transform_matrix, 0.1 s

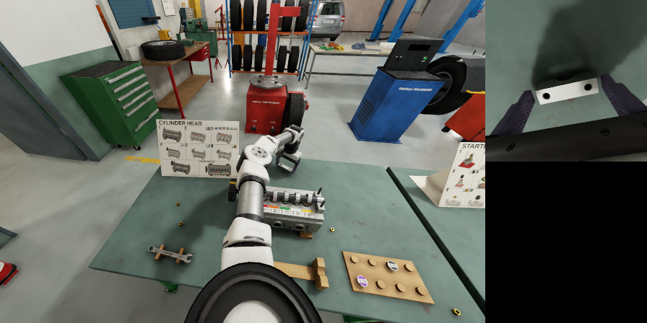R 911 -137 829, 0 1 -100, 54 84 1, 94. Base. Camera 251 12 1477, 71 10 -69, 14 -99 0
matrix: -0.839 0.545 0.004 0.911 0.545 0.839 0.012 -0.137 0.003 0.012 -1.000 0.829; gripper: 0.094
base: 0.000 0.000 0.000

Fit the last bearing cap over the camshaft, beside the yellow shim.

matrix: -0.839 0.545 0.005 0.911 0.545 0.839 0.013 -0.137 0.003 0.014 -1.000 0.823
